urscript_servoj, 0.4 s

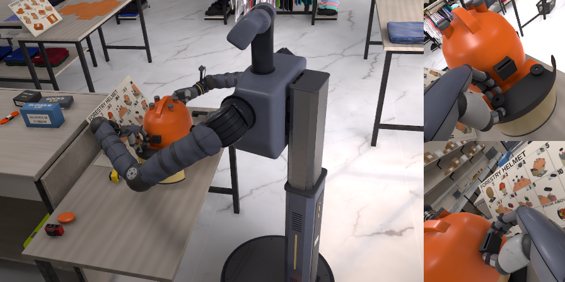R joints 36 48 -46 77 144 -49 -10, 563 -163 223, -27 95 -18, 96 27 0, 29, tips 14 24 124, 23 68 125, 5 68 125, -10 43 56, -22 42 51. L joints 53 33 -45 76 100 -88 -55, 531 137 198, -22 -15 -96, -1 99 -15, 23, tips 15 -29 124, 24 -69 126, 6 -65 124, -10 -43 56, -22 -42 51. Torso joints 735. Base. Camera -477 1105 1163, 46 -67 -58, -86 -51 -9
servoj([0.6332, 0.8293, -0.8025, 1.3490, 2.5117, -0.8616, -0.1708]) # right
rq_move(177) # right
set_thumb([0.014, 0.024, 0.124]) # right
set_index([0.023, 0.068, 0.125]) # right
set_middle([0.005, 0.068, 0.125]) # right
set_ring([-0.010, 0.043, 0.056]) # right
set_little([-0.022, 0.042, 0.051]) # right
servoj([0.9309, 0.5737, -0.7893, 1.3193, 1.7454, -1.5413, -0.9607]) # left
rq_move(195) # left
set_thumb([0.015, -0.029, 0.124]) # left
set_index([0.024, -0.069, 0.126]) # left
set_middle([0.006, -0.065, 0.124]) # left
set_ring([-0.010, -0.043, 0.056]) # left
set_little([-0.022, -0.042, 0.051]) # left
set_torso([0.735])
set_base([0.000, 0.000, 0.0000])

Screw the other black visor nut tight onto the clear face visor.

servoj([0.6332, 0.8289, -0.8013, 1.3474, 2.5126, -0.8633, -0.1729]) # right
rq_move(217) # right
set_thumb([0.019, 0.067, 0.104]) # right
set_index([0.020, 0.042, 0.116]) # right
set_middle([0.005, 0.047, 0.116]) # right
set_ring([-0.011, 0.043, 0.056]) # right
servoj([0.9307, 0.5742, -0.7893, 1.3210, 1.7432, -1.5394, -0.9582]) # left
rq_move(179) # left
set_thumb([0.015, -0.025, 0.124]) # left
set_index([0.023, -0.070, 0.125]) # left
set_middle([0.007, -0.069, 0.125]) # left
set_ring([-0.010, -0.040, 0.059]) # left
set_little([-0.022, -0.042, 0.054]) # left
set_base([0.000, 0.000, 0.0003])
